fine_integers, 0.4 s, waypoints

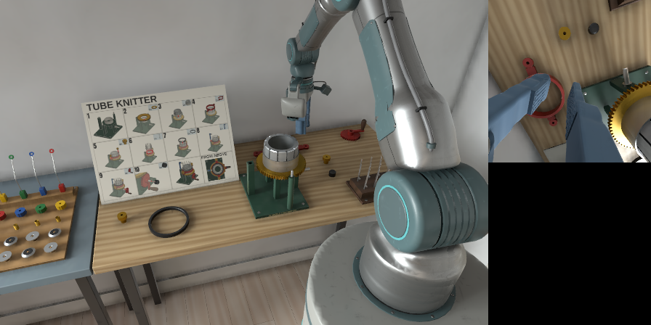R 605 126 130, -8 -5 -100, -94 33 6, 29. Base. Camera -370 258 727, 80 4 -60, 4 -100 -3
60489,12616,12995,17679,-24793,-155,2871,0,0,0

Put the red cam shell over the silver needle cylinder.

66937,10783,7369,22728,-19098,300,2871,-1,0,-2
